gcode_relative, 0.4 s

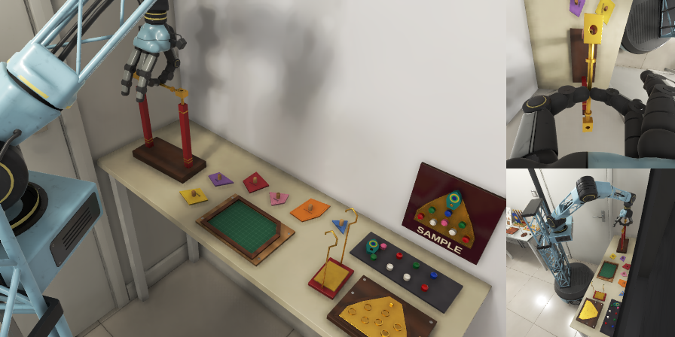R 698 1 1047, -9 4 -99, -92 38 10, 0, tips 0 -14 159, 30 95 176, 0 8 161, -30 95 176. Camera -355 -544 1635, 77 19 -61, 25 -97 1

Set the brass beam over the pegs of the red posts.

G91 G1 X0.5 Y0.2 Z-11.9
